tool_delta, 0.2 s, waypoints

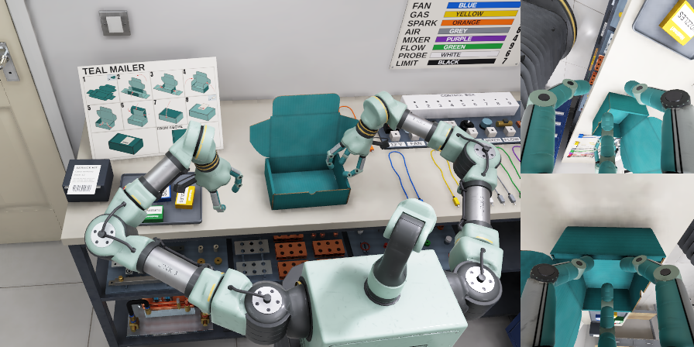R 289 1064 1041, -31 95 -1, -35 -12 -93, 39, tips 0 -28 146, 23 14 145, -24 14 147. L -54 987 848, 22 96 16, -84 10 54, 52, tips 0 34 146, 30 -17 147, -30 -17 147. Base. Camera 1977, 3 73 69, 100 -4 0

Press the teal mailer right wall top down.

R504499512500500500501t500500500i502500501m500500500 L500500500500500500501t500500501i500500500m500500500 B500500500
